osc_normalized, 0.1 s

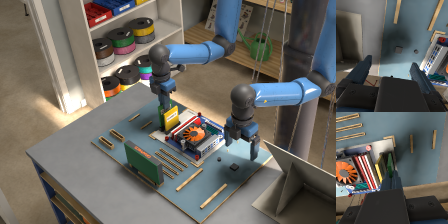R 435 -262 133, 0 0 -100, 1 -100 0, 6. L 429 100 119, 0 0 -100, 0 -100 0, 94. Base. Camera 1231 686 1088, -51 -59 -63, -71 70 -9

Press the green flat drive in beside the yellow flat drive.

[-0.003, -0.001, -0.030, 0.000, 0.000, 0.000, 1.00, 0.000, 0.000, 0.000, 0.000, 0.000, 0.000, -1.00, 0.000, 0.000, 0.000]
